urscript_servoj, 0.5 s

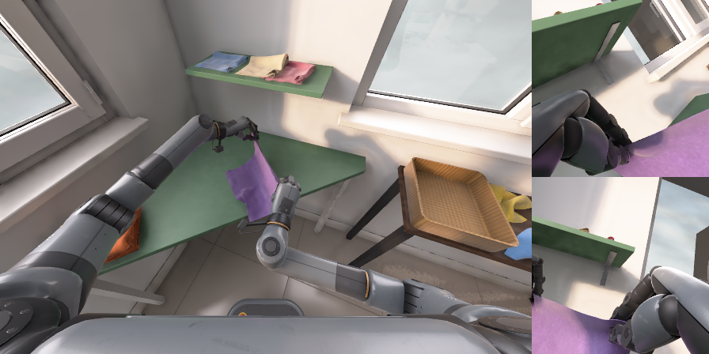R joints 13 29 -68 110 -71 -89 115, 482 -51 940, 86 -3 -50, 44 -44 78, 0, tips 16 39 124, 24 50 125, 6 52 125, -13 48 121. L joints 44 36 -34 78 101 -36 -44, 715 47 940, 27 -54 -80, -49 64 -60, 0, tips 13 -43 123, 24 -52 125, 6 -54 126, -13 -47 121. Torso joints 648. Base. Head 0 50. Camera 127 0 1398, 64 0 -77, 0 -100 0
servoj([0.2338, 0.5125, -1.1887, 1.9160, -1.2457, -1.5556, 2.0100]) # right
rq_move(255) # right
set_thumb([0.016, 0.039, 0.124]) # right
set_index([0.024, 0.050, 0.125]) # right
set_middle([0.006, 0.052, 0.125]) # right
set_ring([-0.013, 0.048, 0.121]) # right
servoj([0.7730, 0.6367, -0.6008, 1.3542, 1.7569, -0.6270, -0.7638]) # left
rq_move(255) # left
set_thumb([0.013, -0.043, 0.123]) # left
set_index([0.024, -0.052, 0.125]) # left
set_middle([0.006, -0.054, 0.126]) # left
set_ring([-0.013, -0.047, 0.121]) # left
set_torso([0.648])
set_base([0.000, 0.000, 0.0000])
set_head([0.0011, 0.8808])

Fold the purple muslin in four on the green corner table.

servoj([0.2231, 0.6346, -1.1692, 1.8743, -1.2211, -1.4970, 2.1132]) # right
set_thumb([0.020, 0.070, 0.109]) # right
set_index([0.022, 0.032, 0.116]) # right
set_middle([0.006, 0.041, 0.120]) # right
set_ring([-0.012, 0.048, 0.121]) # right
servoj([0.8113, 0.4859, -0.6177, 1.1888, 1.7361, -0.5543, -0.8239]) # left
set_thumb([0.021, -0.072, 0.110]) # left
set_index([0.022, -0.032, 0.116]) # left
set_middle([0.006, -0.042, 0.120]) # left
set_ring([-0.012, -0.047, 0.121]) # left
set_base([0.000, 0.000, -0.0003])
